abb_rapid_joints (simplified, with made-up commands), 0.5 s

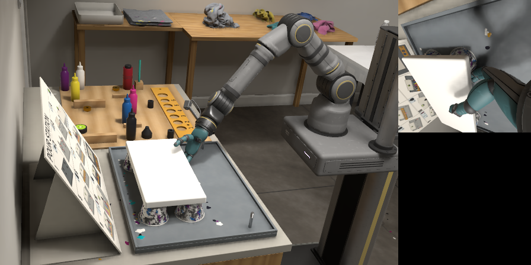R joints -3 40 5 102 109 25 46, 624 160 70, 77 63 0, 0 0 -100, 58, tips 12 5 104, 17 78 105, 4 73 105. Torso joints 556. Base. Camera 928 1295 741, -27 -85 -45, -96 26 10
MoveAbsJ [-3.1,39.8,4.6,101.6,108.7,25.1,46.3], v10, fine, tool0;
g_MoveTo 57.8;
Set_thumb [12.3,5.2,104.3];
Set_index [17.4,78.4,104.8];
Set_middle [3.6,72.7,105.1];
Set_torso [556.0];
Set_base [0.0,0.0,0.0];

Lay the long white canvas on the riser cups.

MoveAbsJ [-0.4,33.7,2.7,112.7,112.9,30.1,38.7], v100, fine, tool0;
g_MoveTo 57.5;
Set_thumb [12.4,5.9,104.1];
Set_index [18.6,76.7,105.9];
Set_middle [3.7,73.4,105.1];
Set_base [-0.1,0.1,0.0];
